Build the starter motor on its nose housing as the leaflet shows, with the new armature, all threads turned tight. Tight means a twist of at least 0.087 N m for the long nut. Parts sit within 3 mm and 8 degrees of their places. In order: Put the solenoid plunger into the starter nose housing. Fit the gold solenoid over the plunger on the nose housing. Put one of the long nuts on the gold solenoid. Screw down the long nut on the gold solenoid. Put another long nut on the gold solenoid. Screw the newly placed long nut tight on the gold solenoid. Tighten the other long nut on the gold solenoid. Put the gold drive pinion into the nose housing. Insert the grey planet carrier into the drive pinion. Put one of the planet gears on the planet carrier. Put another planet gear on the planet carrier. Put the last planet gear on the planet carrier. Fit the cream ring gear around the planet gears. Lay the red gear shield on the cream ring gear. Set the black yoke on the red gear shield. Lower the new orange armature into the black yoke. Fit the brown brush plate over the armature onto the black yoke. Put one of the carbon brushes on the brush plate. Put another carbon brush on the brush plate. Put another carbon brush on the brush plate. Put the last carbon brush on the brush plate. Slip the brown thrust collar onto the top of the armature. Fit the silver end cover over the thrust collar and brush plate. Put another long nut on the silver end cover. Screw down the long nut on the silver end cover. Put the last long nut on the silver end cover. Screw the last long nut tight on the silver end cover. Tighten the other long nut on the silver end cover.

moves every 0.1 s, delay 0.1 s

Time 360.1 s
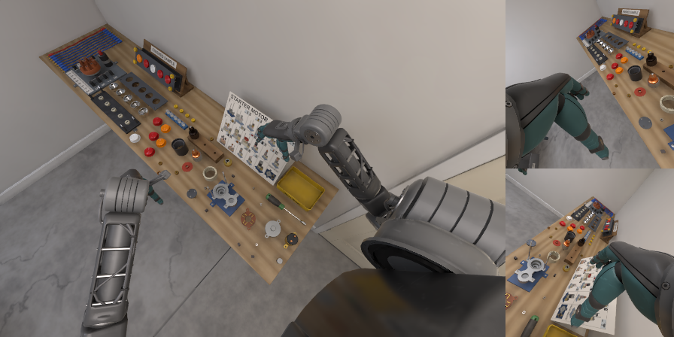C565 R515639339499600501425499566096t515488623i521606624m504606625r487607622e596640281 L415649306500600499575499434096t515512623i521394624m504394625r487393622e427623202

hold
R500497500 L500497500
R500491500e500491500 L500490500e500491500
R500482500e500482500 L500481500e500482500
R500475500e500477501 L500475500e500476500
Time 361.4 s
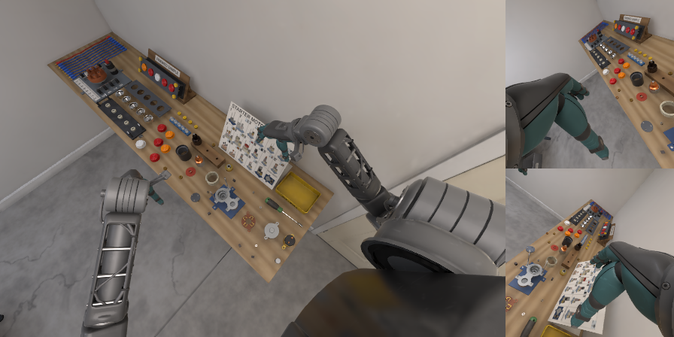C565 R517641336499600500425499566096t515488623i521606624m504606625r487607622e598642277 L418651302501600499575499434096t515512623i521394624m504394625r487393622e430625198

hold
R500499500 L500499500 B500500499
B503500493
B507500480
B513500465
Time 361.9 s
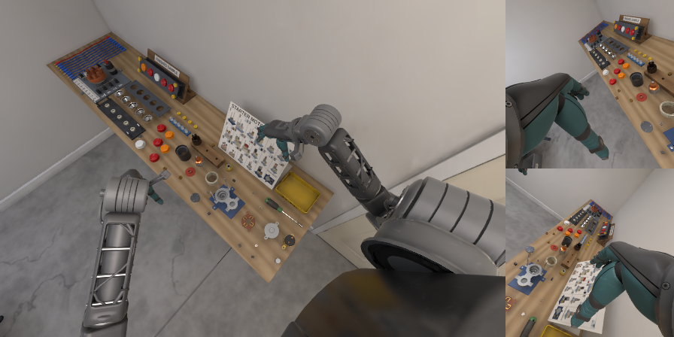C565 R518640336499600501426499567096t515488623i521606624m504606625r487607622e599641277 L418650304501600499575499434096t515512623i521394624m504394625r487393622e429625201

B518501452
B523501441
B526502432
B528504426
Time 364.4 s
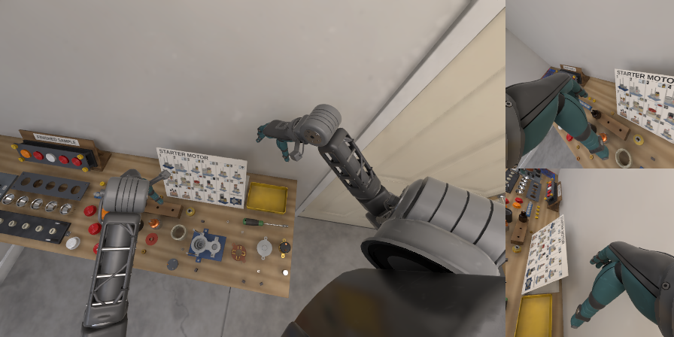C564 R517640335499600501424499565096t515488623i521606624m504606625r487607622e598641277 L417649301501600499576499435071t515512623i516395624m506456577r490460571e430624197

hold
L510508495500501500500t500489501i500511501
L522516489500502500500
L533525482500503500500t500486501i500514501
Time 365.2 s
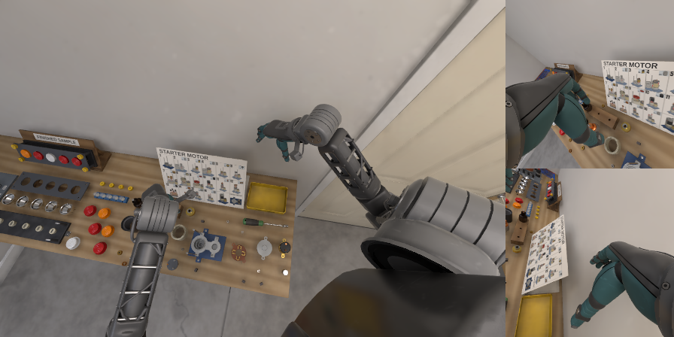C564 R517640335499600501424499565096t515488623i521606624m504606625r487607622e598641277 L436663291500600500572500431037t515490624i515419625m506457575r490460567e437634185

L541531478500504500500t500492500i500505500
L541531478500503500500t500498500i500504500
L542531479500503499500t500498500
L541530479499504499500t500497499i500505499m500500499r500500499
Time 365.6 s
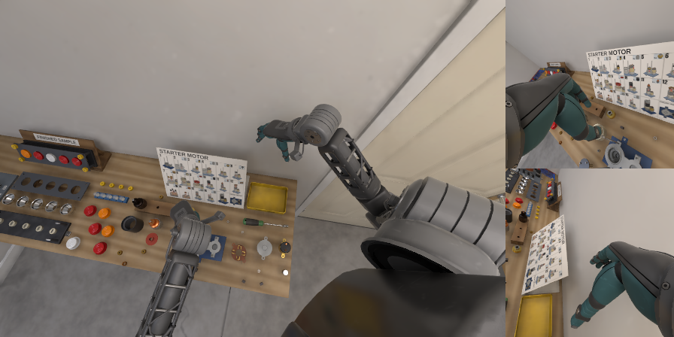C564 R517640335499600501424499565096t515488623i521606624m504606625r487607622e598641277 L453676282500600500569500427025t515482625i515426625m506457575r490460566e443639177

L540530478499504500500t501486497i501514497m500500497r500500497e514509484
L541530479500503500500t500496499i500504499m500500499r500500499e514508485
L541531479500503500500t499503501i499495501m500500501r500500501e516508486
L541531479500504500500t499507502e517508486
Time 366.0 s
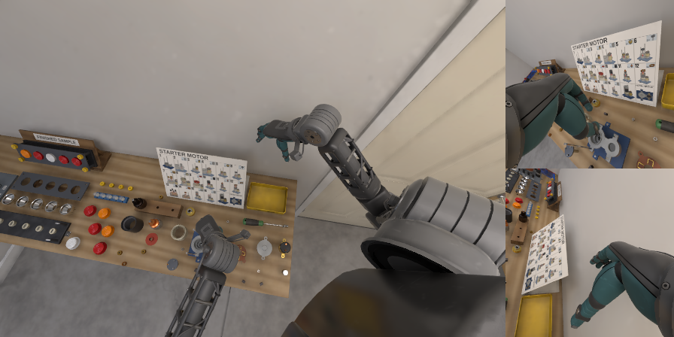C564 R517639335499600501424499565096t515488623i521606624m504606625r487607622e598641277 L470688273500600499565500424013t516474623i516434624m506457573r490460565e449643171

L542531478500504500500e518507487
L541531478500503500500e518507488
L541530479500503500500e519507490
L541530479500504500500e519506491
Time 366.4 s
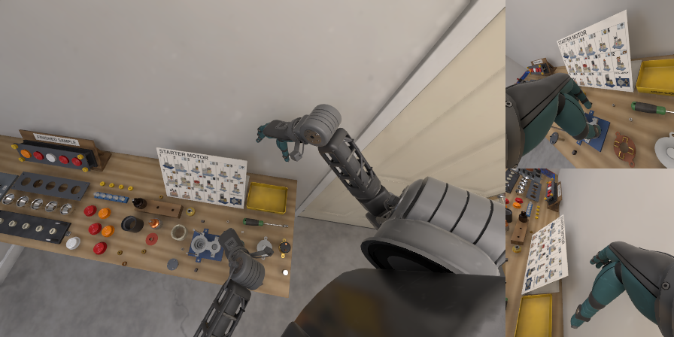C564 R517640335499600501424499565096t515488623i521606624m504606625r487607622e598641277 L488701264500600500561500421023t515480625i515427625m506457574r490460566e457646166

L541530479500504499500e520505492
L541531478500503499500e521505494
L541531478500503500500e522505495
L541531478500504500500e523505497
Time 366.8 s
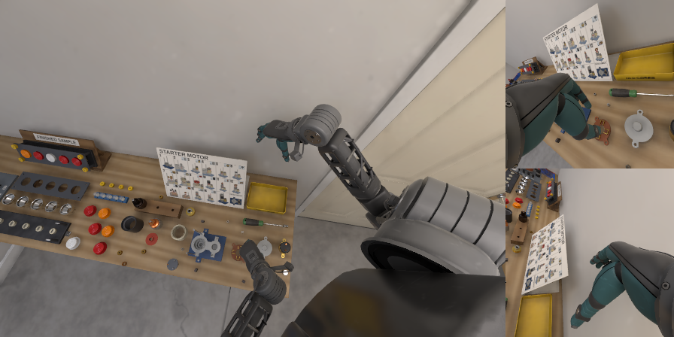C564 R517640335499600501424499565096t515488623i521606624m504606625r487607622e598641277 L505714255500600499557500418023t515480625i515427625m506457574r490460566e466648163

L541530479500504500500e523504499
L541530479500503500500e524503500
L541529480500503500500
L537527481500503500500
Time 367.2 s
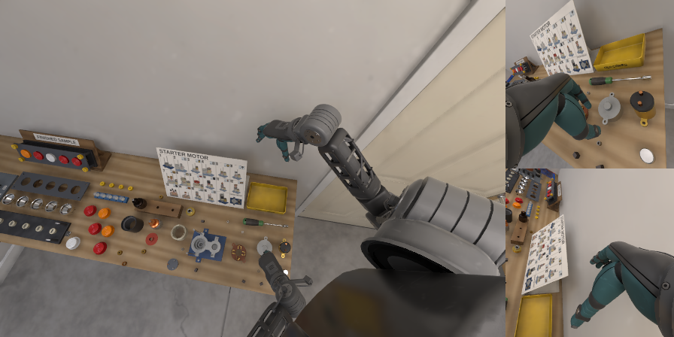C564 R517639335499600501424499565096t515488623i521606624m504606625r487607622e598641277 L523727246500600500553500415023t515480625i515427625m506457574r490460566e477649163

L532524483500503500500
L525519487500502500500
L519514490500502499500
L510507495
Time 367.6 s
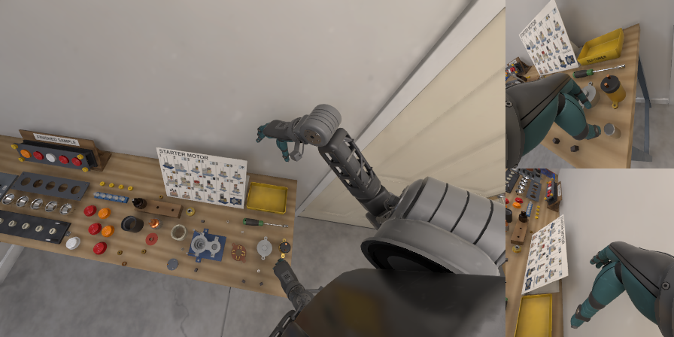C564 R517640335499600501424499565096t515488623i521606624m504606625r487607622e598641277 L535736240499600500549500413023t515480625i515427625m506457574r490460566e485649164

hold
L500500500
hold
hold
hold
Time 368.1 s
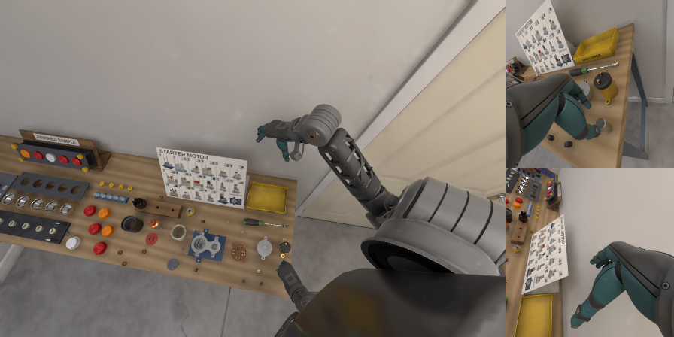C564 R517640335499600501424499565096t515488623i521606624m504606625r487607622e598641277 L537737239500600500549500413023t515480625i515427625m506457574r490460566e486649164

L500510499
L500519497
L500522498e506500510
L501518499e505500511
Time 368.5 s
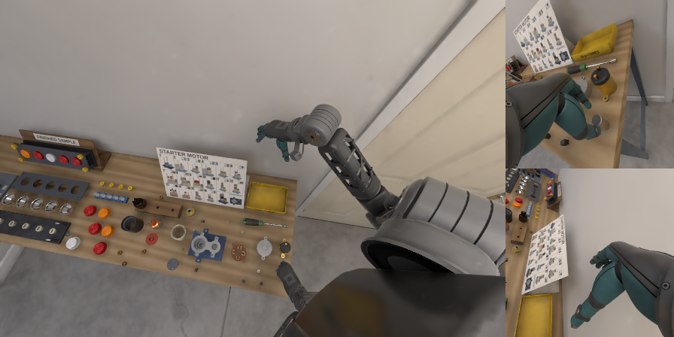C564 R517640335499600501424499565096t515488623i521606624m504606625r487607622e598641277 L537743238500600499549500413023t515480625i515427625m506457574r490460566e488649166

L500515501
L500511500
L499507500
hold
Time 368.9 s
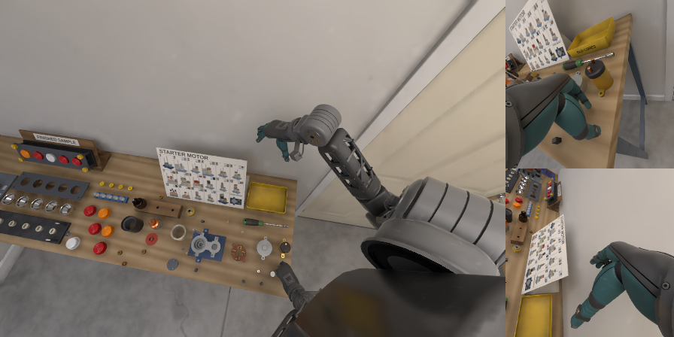C564 R517640335499600501424499565096t515488623i521606624m504606625r487607622e598641277 L537748238500600500549500413023t515480625i515427625m506457574r490460566e489649169

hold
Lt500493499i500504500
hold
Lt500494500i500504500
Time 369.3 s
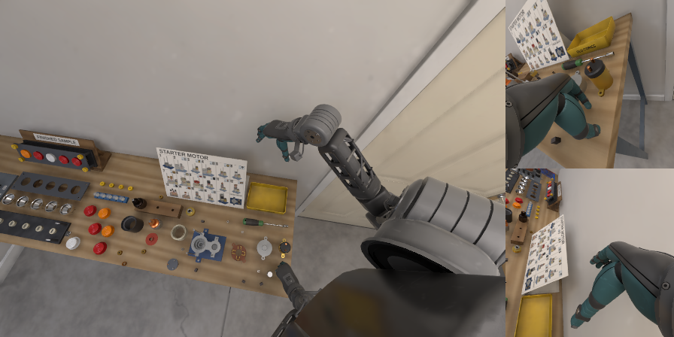C564 R517640335499600501424499565096t515488623i521606624m504606625r487607622e598641277 L537748238500600500549500413016t515475624i515430625m507457574r490460566e489649169

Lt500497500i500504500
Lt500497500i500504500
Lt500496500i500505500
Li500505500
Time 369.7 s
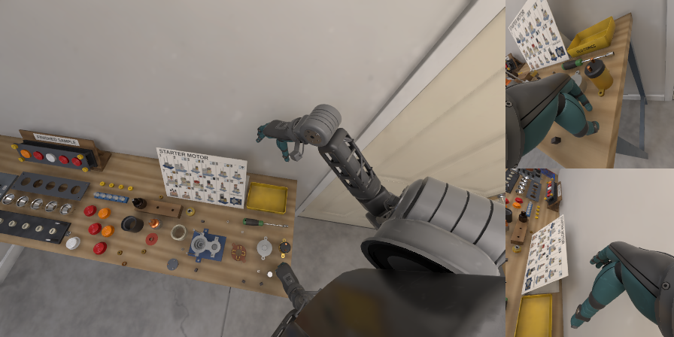C564 R517640335499600501424499565096t515488623i521606624m504606625r487607622e598641277 L537748238500600500549500413010t515471624i515434625m507457574r490460566e489649169

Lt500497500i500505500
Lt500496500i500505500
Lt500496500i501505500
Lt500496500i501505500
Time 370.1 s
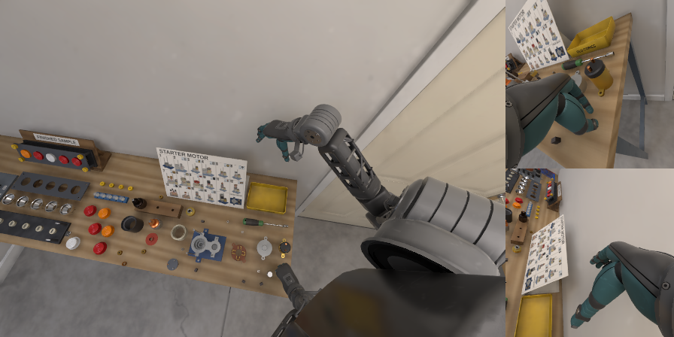C564 R517640335499600501424499565096t515488623i521606624m504606625r487607622e598641277 L537748238500600500549500413002t515466624i516441626m507457574r490460566e489649169

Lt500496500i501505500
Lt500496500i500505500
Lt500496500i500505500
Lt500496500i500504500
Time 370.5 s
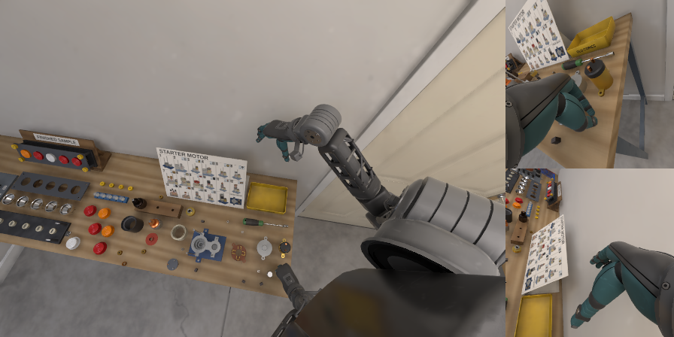C564 R517640335499600501424499565096t515488623i521606624m504606625r487607622e598641277 L537748238500600500549500413000t515461624i516446626m506457574r490460566e489649169

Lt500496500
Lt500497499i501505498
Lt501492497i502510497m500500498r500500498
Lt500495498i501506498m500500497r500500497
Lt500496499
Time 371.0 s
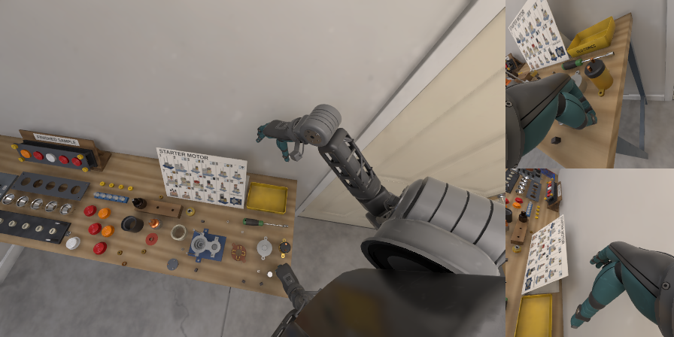C564 R517640335499600501424499565096t515488623i521606624m504606625r487607622e598641277 L537748238500600500549500413000t515459624i517449626m507457573r490460565e489649169

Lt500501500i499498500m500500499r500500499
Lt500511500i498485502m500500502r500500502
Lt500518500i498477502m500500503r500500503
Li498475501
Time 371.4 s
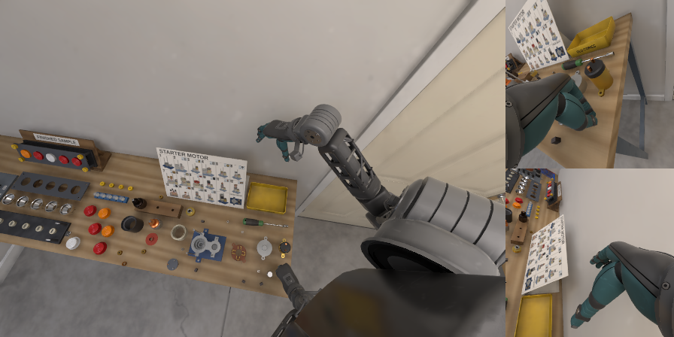C564 R517640335499600501424499565096t515488623i521606624m504606625r487607622e598641277 L537748238500600500549500413001t515467625i516444627m507457573r490460565e489649169

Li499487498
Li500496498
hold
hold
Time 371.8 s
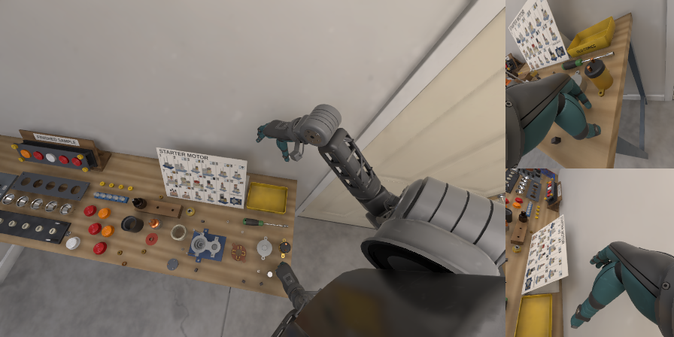C564 R517640335499600501424499565096t515488623i521606624m504606625r487607622e598641277 L537748238500600500549500413023t515480625i515427625m507457574r490460566e489649169

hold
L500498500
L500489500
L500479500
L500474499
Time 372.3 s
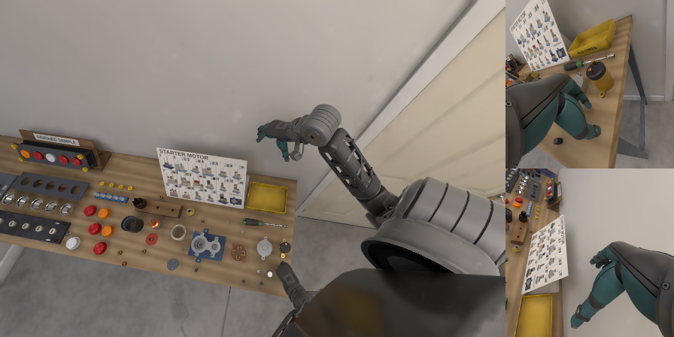C564 R517640335499600501424499565096t515488623i521606624m504606625r487607622e598641277 L537744238500600500549500413023t515480625i515427625m507457574r490460566e488649167

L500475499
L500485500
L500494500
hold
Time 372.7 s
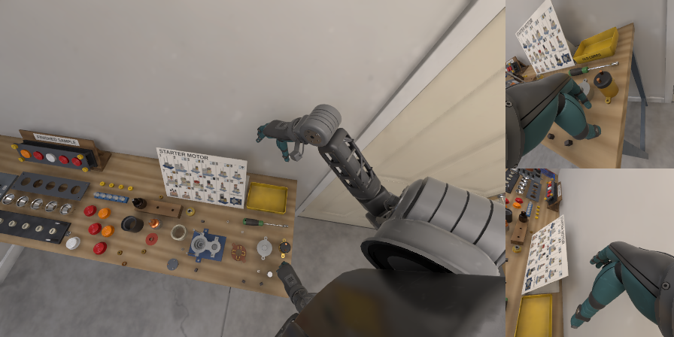C564 R517640335499600501424499565096t515488623i521606624m504606625r487607622e598641277 L537737238500600500549500413023t515480625i515427625m507457574r490460566e485649164

hold
L488501499
L476501498
L467500497e474499493
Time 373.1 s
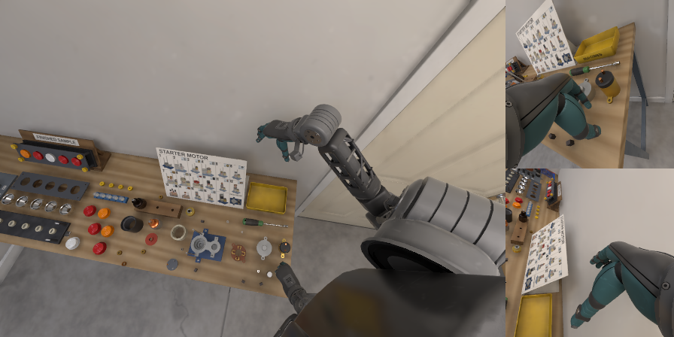C564 R517640335499600501424499565096t515488623i521606624m504606625r487607622e598641277 L532737238500600499549499413023t515480625i515427625m507457574r490460566e482649162

L468500497
L473500498500501500500
L479500498
L488500499
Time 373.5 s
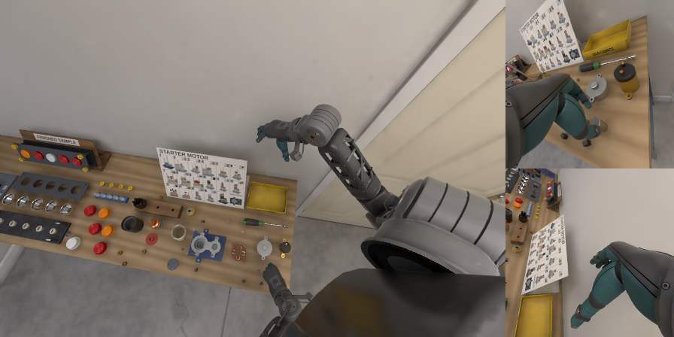C564 R517640335499600501424499565096t515488623i521606624m504606625r487607622e598641277 L521737237500600499548499412023t515480625i515427625m507457574r490460566e473648159

hold
hold
hold
L500510500
L501520500
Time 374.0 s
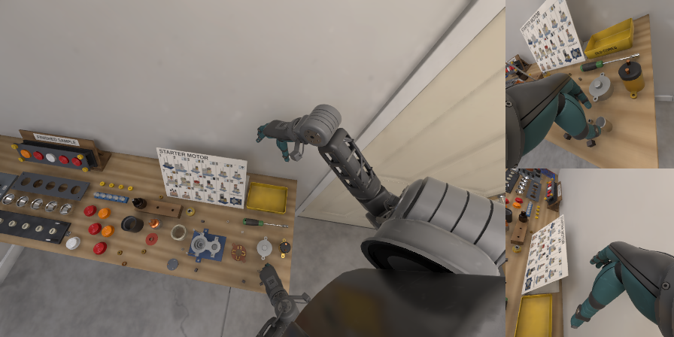C564 R517640335499600501424499565096t515488623i521606624m504606625r487607622e598641277 L520737237500600500548500412023t515480625i515427625m507457574r490460566e472648159

L501522500500499500500
L500519500
L499515500
L500512500
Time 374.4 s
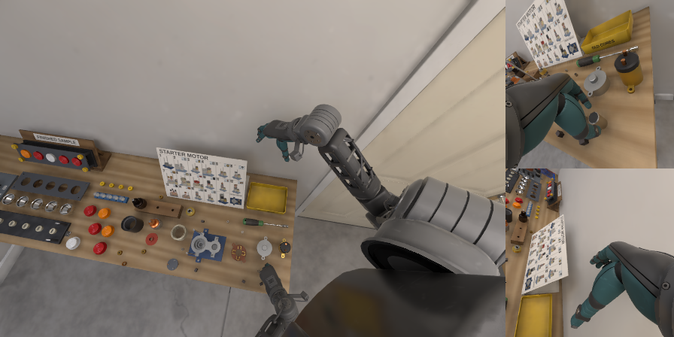C564 R517640335499600501424499565096t515488623i521606624m504606625r487607622e598641277 L519746236500600499549500413023t515480625i515427625m507457574r490460566e476649162

hold
L500502500
hold
Lt500492500i500505500
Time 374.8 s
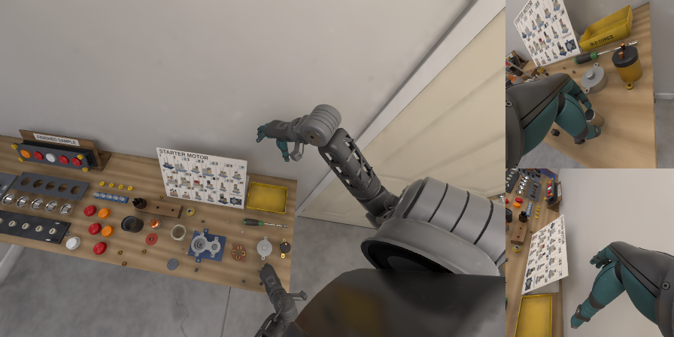C564 R517640335499600501424499565096t515488623i521606624m504606625r487607622e598641277 L520749236500600499549500413023t515480625i515427625m507457574r490460566e477649162

L500500500
Lt500493500i500505500
Lt500494500i500505500
Lt500497500i500505500
